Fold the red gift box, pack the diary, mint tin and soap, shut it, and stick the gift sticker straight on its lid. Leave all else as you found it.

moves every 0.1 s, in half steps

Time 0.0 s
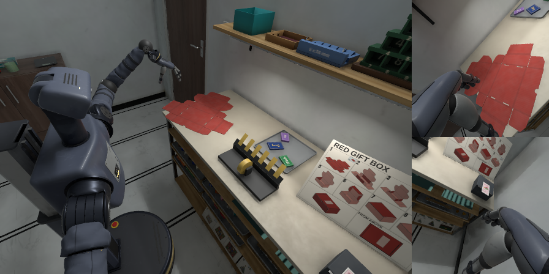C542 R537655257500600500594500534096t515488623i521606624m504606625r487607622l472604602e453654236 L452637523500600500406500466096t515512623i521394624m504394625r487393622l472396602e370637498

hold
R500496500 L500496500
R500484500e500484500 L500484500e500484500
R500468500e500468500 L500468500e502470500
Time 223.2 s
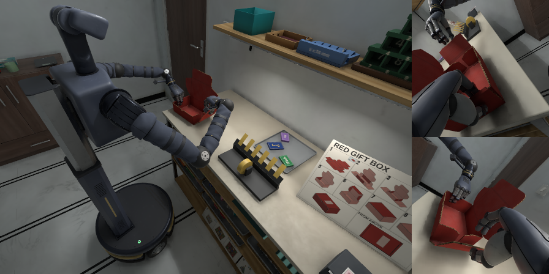C542 R511669497483590540463456582035t515522624i524572625m506573625r490540566l479539559e501657390 L458692544511599488434516573003t513464623i517446625m503447624r490457556l478458550e365634548

hold
R503504504
R505506505
hold
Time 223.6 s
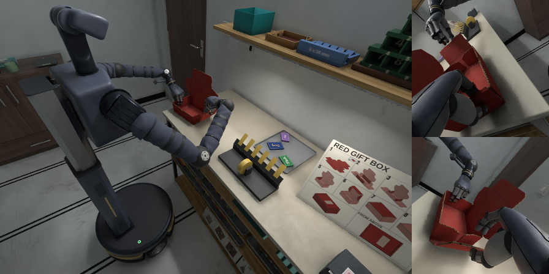C542 R511669497483590540463457582036t515521624i524572625m506572625r490540566l479539559e501657390 L458692544511599488434516573003t513464623i517446625m503447624r490457556l478458550e365634549

hold
hold
R519498479498494500500t500495500i500506500m500505500
R538496454496486499500
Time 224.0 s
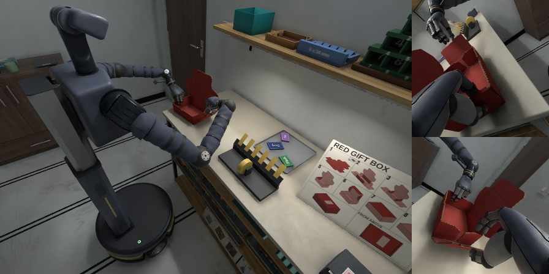C542 R512669495482590539461457582038t515521624i524573625m506574625r490540566l479539559e501657390 L458692544511599488434516573003t513464623i517446625m503446624r490457556l478458550e365634548

R546502445496484499500
R545516447496488499500i500501500e513480478
R545530451493492497500
R542534457493494497500 Lm502516491
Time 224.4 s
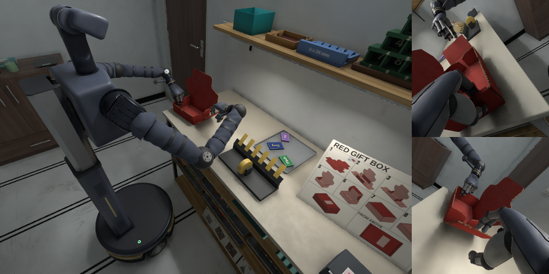C542 R522673482480592534453461579046t515517624i524577625m506577625r490540566l479539559e503653385 L458692544511599488434516573003t513464623i517446625m503446624r490457556l478458550e365634548

R525524476496496499500
R509510495
R502502502498500498500
hold
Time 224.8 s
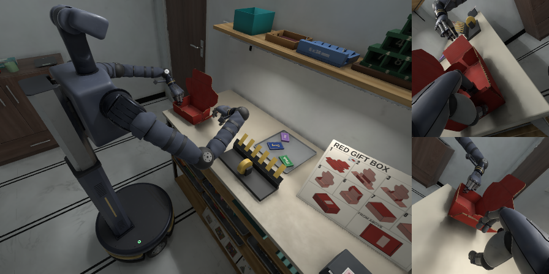C542 R524675479481593532452463579046t515517624i524577625m506577625r490540566l479539559e504653384 L458692544511599488434516573003t514464623i517446625m505446624r490457556l478458550e365634548

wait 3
R501502504
hold
R501502504
hold
hold
R492530515505498503500
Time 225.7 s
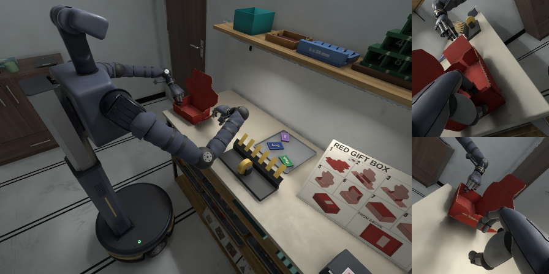C542 R524675479481593532452463579046t515517624i524577625m506577625r490540566l479539559e504652384 L458692544511599488434516573003t514464623i517446625m505446624r490457556l478458550e365634548

R480554529509498507500
R468546541512494510500
R464516546514492510500
R463492548513488508500
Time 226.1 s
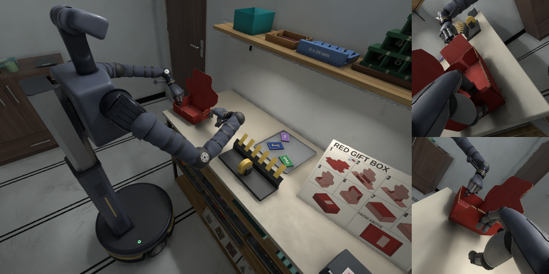C542 R518682487474588539451453574046t515516624i524577625m506577625r490540566l479539559e500658390 L458692544511599488434516573003t514464623i517446625m505446624r490457556l478458550e365634548

R463480548513486508500
R463472550511486508500
R463474550509488509500
R461480552507486507500
